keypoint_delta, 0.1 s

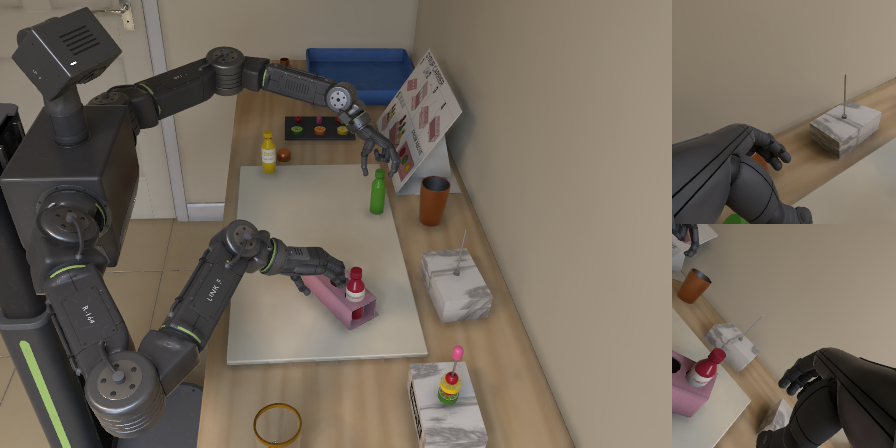R -1 790 832, 35 93 7, 90 -35 26, 47, tips 12 9 105, 17 69 105, 4 69 105, -11 70 102, -23 72 92. L 132 820 1263, 0 89 -46, -100 1 2, 48, tips 13 -9 104, 20 -69 105, 5 -69 105, -8 -34 56, -18 -33 50. Base. Camera 1009, 2 61 79, 100 -3 0

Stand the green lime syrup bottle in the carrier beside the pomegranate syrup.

R500500500504498501496502499t500500500i500500500m500500500r500500500l500500500 L512500566495499499504499500t500500500i500500500m500500500r500500500l500500500 B500500500
